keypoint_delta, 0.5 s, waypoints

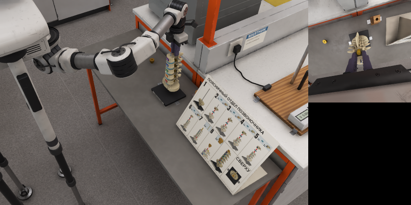R 102 899 1108, 0 100 0, 53 0 -85, 17. Base. Camera 1171, 0 75 66, 100 -1 0

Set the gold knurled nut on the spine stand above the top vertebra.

R482478489 B500500500
